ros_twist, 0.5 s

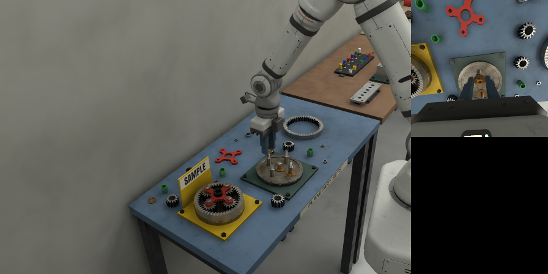R 494 -94 89, -1 0 -100, -29 -96 0, 27. Base. Camera 143 882 814, 42 -73 -54, -89 -44 -11

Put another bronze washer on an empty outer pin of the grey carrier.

twist: {linear: {x: 0.001, y: 0.006, z: -0.037}, angular: {x: 0.00, y: 0.00, z: 0.00}}
gripper: {position: 0.017}
cmd_vel: {linear: {x: 0.000, y: 0.000}, angular: {z: 0.000}}
